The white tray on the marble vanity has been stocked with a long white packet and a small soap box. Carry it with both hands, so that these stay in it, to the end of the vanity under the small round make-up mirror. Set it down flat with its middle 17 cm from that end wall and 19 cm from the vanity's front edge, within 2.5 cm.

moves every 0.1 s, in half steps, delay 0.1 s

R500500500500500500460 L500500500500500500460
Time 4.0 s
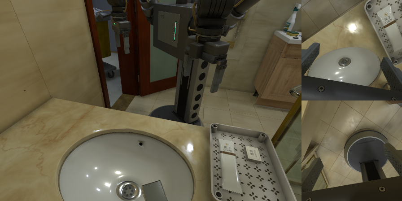C535 R461557448500600500451500587110e465467513 L534557364500600500549500413110e592476386

R505500495496502501460 L505498495500510500460e500492508
R511500488492504500460 L514496484501526502460e505482517
R521500478484506501463 L523494473501548504500e513486515
R529502469477508500500 L533492462500568506500
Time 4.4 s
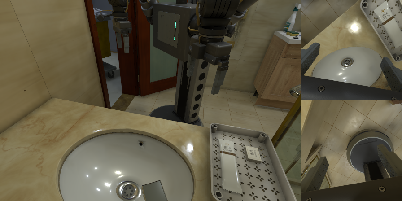C535 R463557446500600496453503588082e464467514 L536556361499600501536501407108e592474387

R535502461473512499500 L540492458498582507460
R537500456466514499500 L543490454498594507460
R537500456464514498500 L542490459496600507460
R536500457466512497500 L541488468494600508473
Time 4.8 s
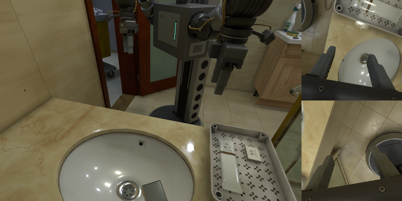C535 R470558438498597474461523589067e461467515 L545555352494600502474501404050e597474390

R534500457465512495500 L540488474492600508500
R534498457465512495500 L540488478492600508500
R532498460465512495500 L537490485490600509500
R532498460465512493500 L535490492489600512500
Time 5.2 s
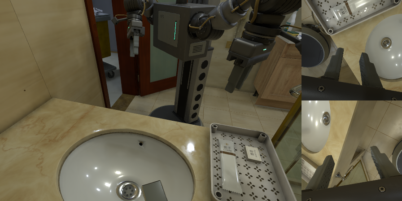C535 R478558428498587451470546583067e458470515 L553552346489599503415493447030e601472393

R533496462465512493500 L534488501489600512500
R529496463467512493500 L533488507486600510500
R527496463464510491500 L530488512484600511500
R528496465464508491500 L528488519484600511500e530498527
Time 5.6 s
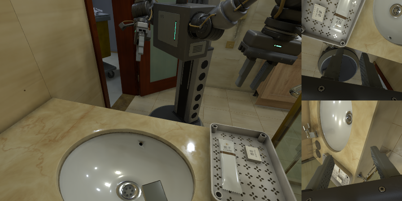C535 R484557420497572431480567571067e457473512 L561550347484599504403483519030e605469399

R526496466464508491500 L526488526482600511500e542510523
R524494466466508489500 L526490532483600513500e550516523
R524494468466508489500 L525490539481598514500e555522524
R521494471466508489500 L523490545479598514500e556526528
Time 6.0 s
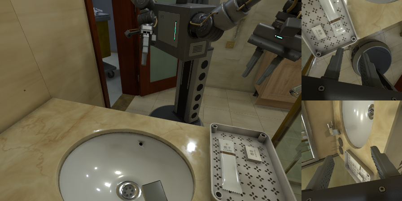C535 R490556412497552415490585552067e456479507 L567548352478597506445482581030e613470405

R520494474466506491500 L521490550479592512500e550522529
R516494475468504490500e475560476 L516488549480584510500e547524526
R511494480475502493500e466564483 L513490544484570509500e538518523
R506496486481502493500e471556487 L508494535488554508500
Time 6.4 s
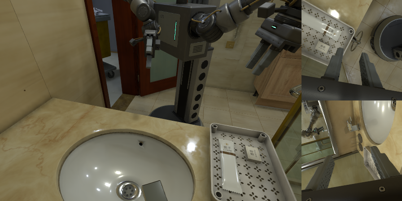C535 R494555406496531405498595531066e454489501 L571545363473596507508495600030e625476411

R504498493489502497500e486532494 L504496522493532504500
L503498510
hold
L500500500
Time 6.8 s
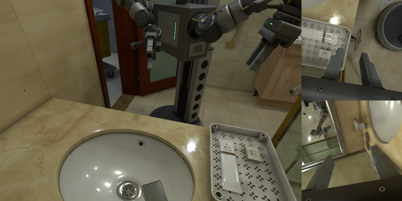C535 R495555405496524403501597524066e450497499 L572545367472596508527500596030e629477415

hold
R501502502 L500502500
R501510502e498512501 L500510500e502510499
R500522500e498524501 L500522500e502522499
R499532498499500498500e498532501 L498532501e501534502
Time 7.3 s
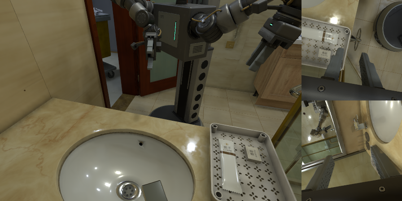C535 R495556405496524403501597524066e450498499 L572546367472596508527500596030e629477415

R500540500e500540500 L498540501e500540500
R499548502e499546498 L501548502e502546499
R499550502e499548498 L501550502e504548499
R500548500e499546498 L500548500e502546499
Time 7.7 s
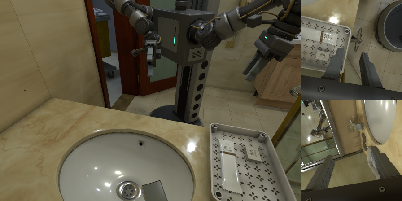C535 R495564405496524403501597524066e450506499 L572555367472596508527500596030e629486414

R502544499e502544499 L500544500e500544500
R500544500e500544500 L500544500e500546500
R500544500e500544500 L500544500e500546500
R500544500e500544500 L500542500e500544500
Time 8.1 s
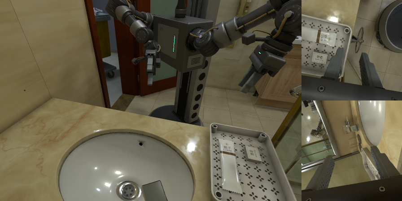C535 R495575405496524403501597524066e450516499 L572565367472596508527500596030e629496414

R500544500e500544500 L500544500e500544500
R500542500e500544500 L500542500e500542500
R499540502e498542501 L500540500e500540500
R499540502e500540500 L500540500e500540500
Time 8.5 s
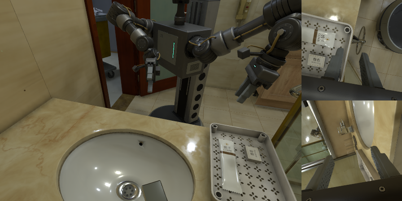C535 R495584405496524403501597524066e450526499 L572575367472596508527500596030e629506414

R500540500e500540500 L499540502e500542500
R500540500e500542500 L499540502e501542502
R500542500e500542500 L500540500e500542500
R500542500e500542500 L500542500e500542500
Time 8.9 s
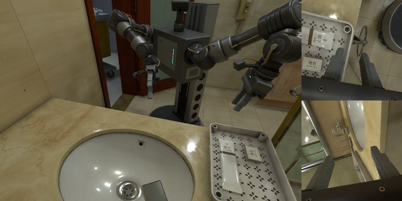C535 R495593405496524403501597524066e450535499 L572584367472596508527500596030e629515414

R500540500e500540500 L500540500e500540500
R501538502e500538500 L500538500e501538502
R501538502e500538500 L500538500e501538502
R500534500e501536502 L500534500e499536502
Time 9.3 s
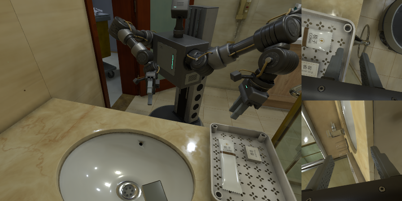C535 R495602405496524403501597524066e450544499 L572592367472596508527500596030e629523414

R500526500e501532504 L500526500e497532505
R500514500e499520504 L501514502e497520505
hold
hold
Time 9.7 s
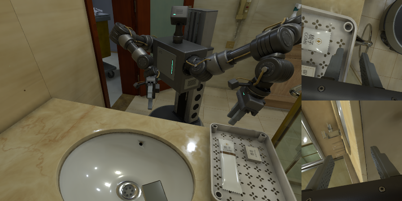C535 R495608405496524403501597524066e450550499 L572598367472596508527500596030e629530415

hold
hold
hold
L505514496
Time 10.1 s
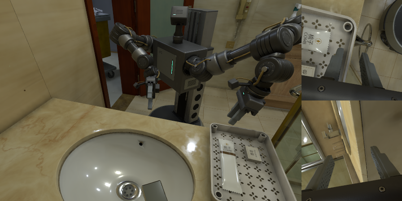C535 R495608405496524403501597524066e450550499 L572598367472596508527500596030e629530415

L508532492
L506544492
L501546498
L501538502
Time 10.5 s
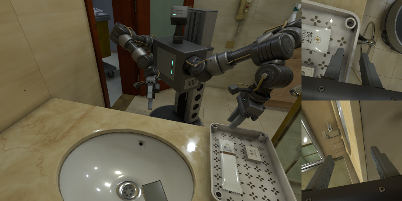C535 R495608405496524403501597524066e450550499 L573604365472596508527500596030e630533413

L501528502
L500516500
hold
hold
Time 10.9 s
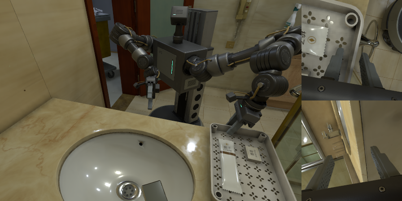C535 R495608405496524403501597524066e450550499 L573610366472596508527500596030e632537411

L500498500500500500470
hold
hold
hold
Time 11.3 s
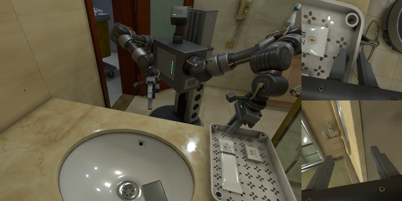C535 R495608405496524403501597524066e450550499 L573610365472596508527500596013e632537411

hold
hold
L499500502
Re492506502 L490500507
R502500499e490514501 L479500512
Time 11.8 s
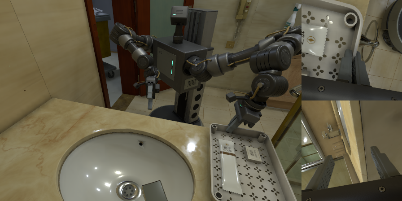C535 R495608405496524403501597524066e450550499 L573610366472596508527500596003e632537411

R502500499e489518499 L464500521500500500500
Re486518502 L452500528500498500500
R502498499 L437500534
L427500537
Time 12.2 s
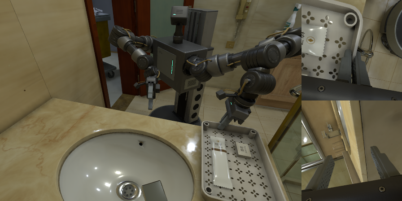C535 R495608405496524403501597524066e447554499 L564610370472596507525500597004e631537409

R504500499500498500500 L424500538500500500500
R504500499 L424500538501498502500
R502498499 L422500539501498502500
R502498499 L423500536501498502500
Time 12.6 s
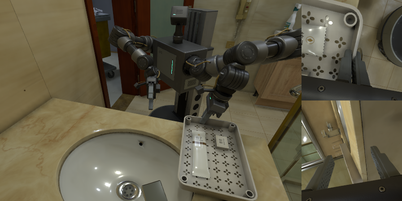C535 R496608404497524403501597524066e447554499 L548610379472596507523500597004e626538402

R502500499 L423500536501498502500
L421500535
R502498499 L420500533499498502500
R504498499 L419500531
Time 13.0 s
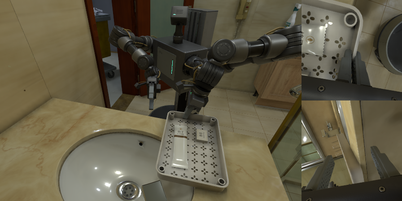C535 R497608404497524403501597524066e448554499 L531610386472596506522500598004e615535394

L419500531501498502500
R502500499 L421500529501498502500
R502500499 L430500526501498502500
R504500499500498500500 L443500520
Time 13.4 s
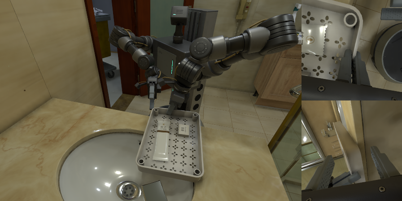C535 R497607404497524403501597524066e448554498 L514610393472596506520500598004e598527390

L458500514
R502498499 L470500511
L483500505
L494500500498498501500
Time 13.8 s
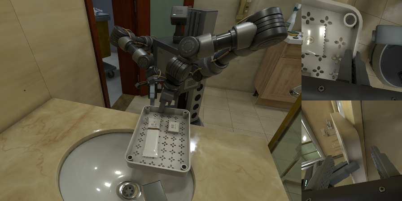C535 R498607404497524403501597524066e448554498 L506610396472596506519500598003e587523390

hold
L500500500
R501502496
R500506477
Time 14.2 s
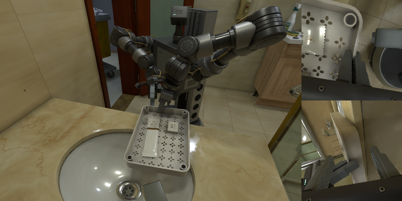C535 R498607404497524403501597524066e448554498 L506610396472596505519500598003e586522390

R499510459e502532485
R500512454e496546485
R497510461e502536485
R500506471
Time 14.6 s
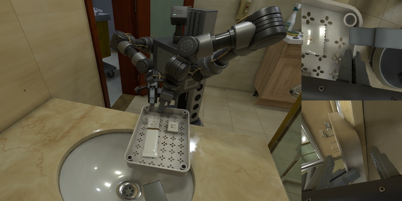C535 R498609395497524403501597524066e449560496 L506610396472596505518500598003e586522390

R500504479
R499502490
hold
hold
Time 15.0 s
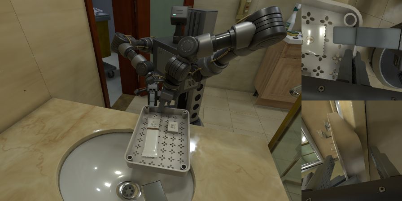C535 R498610392498524403501597524066e450562494 L506610396472596505518500598003e586522390

R500500500500500500463 L500500500500500500527
hold
hold
hold
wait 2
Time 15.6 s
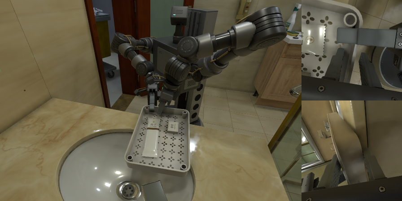C535 R498610391497524403501597524036e450562494 L506610396472596505518500598030e586522390

L502500499
L518498497501500504500
R501498502500500500490 L536496494500500508500
L555496489501500510500
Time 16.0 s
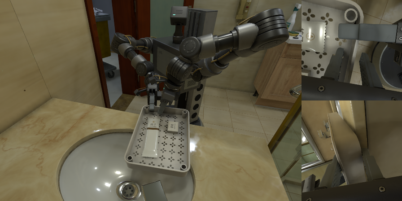C535 R498610392498524403501597524036e450562494 L508610395470595506518500598030e589524390

L563496488503500510500
R500500500 L557498490503500510500e588554504
L544498494502500508500e564542507
L524498497e535524505
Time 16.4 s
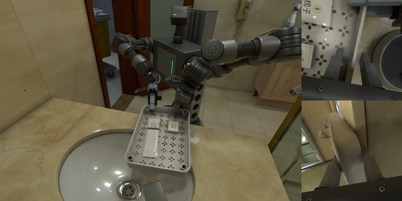C535 R498610392498524403501597524036e450562494 L520609393462592507518500598030e608535389

L508500500
hold
hold
hold
